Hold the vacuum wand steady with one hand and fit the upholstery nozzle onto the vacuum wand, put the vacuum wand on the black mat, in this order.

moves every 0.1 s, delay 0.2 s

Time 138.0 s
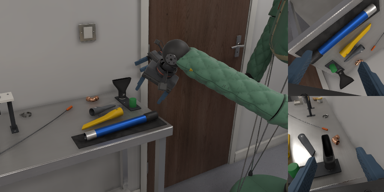C523 R494615616411534470463485592070e658647650 L505606497462584538416451523082e641602439

R493522493498497493495e486495501 L477526528470515504496
R494522493497497493500e486495501 L476526530470515504500
R494521493497497493500e486494500 L476524530470514503500
R494519493498497493500e485494500 L477522528472513503500
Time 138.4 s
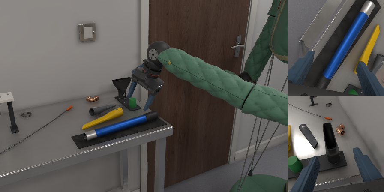C523 R491625612416542465458492591060e655645651 L495618509464593506427467560075e622593438

R495517494499498494500e486494500 L480518525476512503500
R497513495499498496500 L485514520481510503500
R499508497499499497500 L490508514487507502500
R500503499 L496503508493503501500
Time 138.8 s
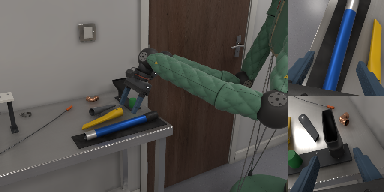C523 R488634609422549461455498589060e651644651 L485628519459589478441493580075e605594449

hold
L501499501
hold
hold
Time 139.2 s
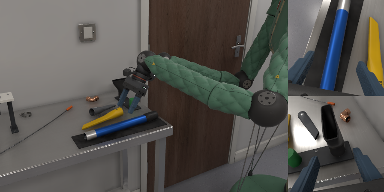C523 R487635609423550461454499589060e650643651 L483630522457586471444500583075e600595454

hold
R501498501 L502497501
R502497501 L503496500
hold
hold
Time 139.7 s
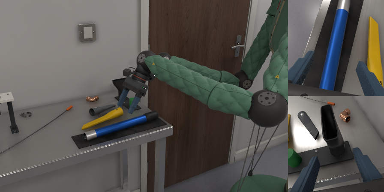C523 R487635609423550461454499589060e650643651 L483630522457586472444500583075e600595454

hold
R498501499499500500494 L500503500500501500489
R493504497499499500491 L499509500500501500482
R488509494e482493508 L497517499
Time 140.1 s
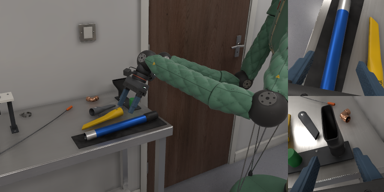C523 R487636609423550460454500589060e649643651 L483631522457586472445500583075e600595453

R483512492500499500500e478491509 L496524497499500500477
R481515491e477490501 L495528497
R480514489e477489495 L496528497
R484512491 L497522498
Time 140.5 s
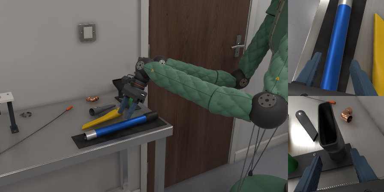C523 R481640606424550459453500588051e645641653 L481639521457586471445501583051e601597455

R488507494500500500500 L499516498
R493504497 L500510499
R496502498 L500506500
hold
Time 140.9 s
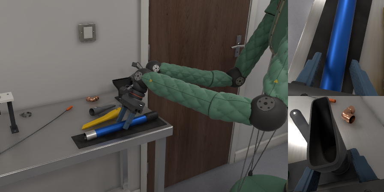C523 R474646602424550459453500588051e639638651 L479649519457586471445501583051e602600457

L501499501
hold
R501498501500500500460 L501498500500500500460
R501498501500500500460 L501498500500500500460
R501498500500500500460 L501498501500500501460
